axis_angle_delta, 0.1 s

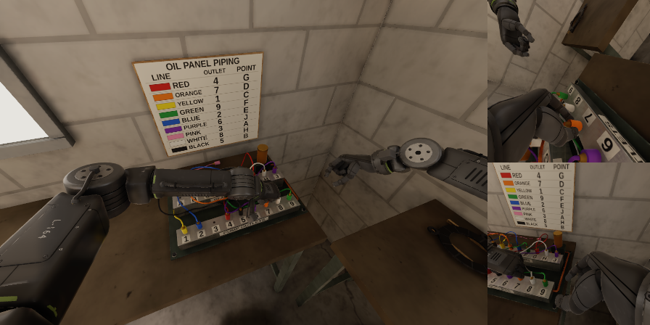R 497 -265 178, -20 57 -80, 97 21 -9, 16, tips 13 19 104, 13 59 105, 5 36 63, -8 33 56, -18 33 50. L 491 -78 66, 27 6 -96, -31 95 -2, 3, tips 11 -28 104, 13 -50 106, 6 -38 53, -9 -36 47, -19 -35 42. Base. Head 0 42. Camera 137 -2 569, 74 0 -67, 0 -100 0

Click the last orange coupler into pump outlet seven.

right position: 0.1 0.0 0.0; gripper: 1.6; thumb: 0.0 0.0 0.0; index: 0.0 0.0 0.0; middle: 0.0 0.0 -0.1; ring: 0.0 0.0 0.0; little: 0.0 0.1 0.1
left position: -0.1 0.2 -0.7; rotation: 0.75 0.66 -0.03 0.3; gripper: 0.0; thumb: 0.4 -2.1 -0.9; index: 0.5 2.3 -1.0; middle: 0.0 0.0 0.0; ring: 0.0 0.0 0.0; little: 0.0 0.0 0.0
base: 0.0 0.0 0.0
